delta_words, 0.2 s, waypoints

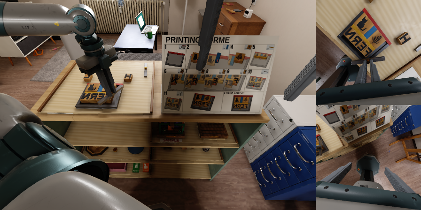R 138 138 195, 0 100 0, 83 0 -56, 128. L -190 391 437, 8 100 -4, 55 -1 83, 12. Base. Camera 471, 0 73 68, 100 0 0

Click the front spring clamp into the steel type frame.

R right 1 near 1 tipaway 0 L left 40 near 9 tipnear 1 cw 29 tipleft 1 close 5 B500500500
